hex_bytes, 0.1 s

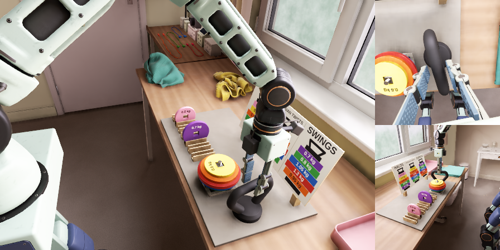R 185 534 474, 0 100 0, 49 0 -87, 38. Base. Camera 1421, 1 59 80, 100 -2 0

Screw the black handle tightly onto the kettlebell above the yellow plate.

8027FE80D800800800B94800800800
